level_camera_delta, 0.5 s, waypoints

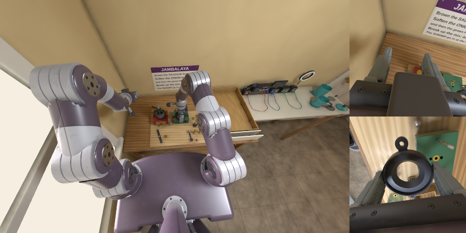R 44 778 485, 0 100 -1, -13 1 99, 87. L -272 543 499, -13 57 81, 99 0 15, 60. Base. Camera 1840, 0 85 52, 100 0 0

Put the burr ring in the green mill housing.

R514487578501504499483 L500500500 B500500500
